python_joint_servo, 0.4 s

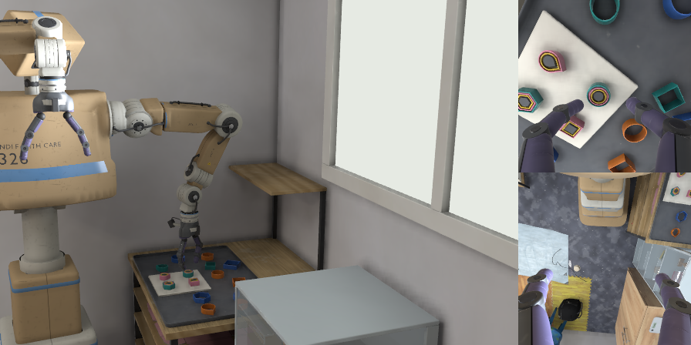R joints 145 -16 -98 72 -84 57 87, 284 25 513, 0 0 -100, 0 100 0, 126, tips 0 -74 146, 0 74 147. L joints -22 92 -81 122 15 -29 28, -20 466 57, 0 0 -100, -58 81 0, 54, tips 0 36 146, 0 -35 147. Torso joints 592. Base. Camera 1780 -155 781, -88 43 -21, 43 90 1
right.servo_j([2.531, -0.285, -1.714, 1.259, -1.470, 0.998, 1.527])
right.gripper.move(0.126)
right.move_thumb(0.000, -0.074, 0.146)
right.move_index(0.000, 0.074, 0.147)
left.servo_j([-0.384, 1.601, -1.411, 2.124, 0.263, -0.512, 0.496])
left.gripper.move(0.054)
left.move_thumb(0.000, 0.036, 0.146)
left.move_index(0.000, -0.035, 0.147)
torso.move(0.592)
base.move(0.000, 0.000, 0.000)

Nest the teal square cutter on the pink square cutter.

left.servo_j([-0.463, 1.644, -1.520, 1.900, 0.434, -0.234, 0.929])
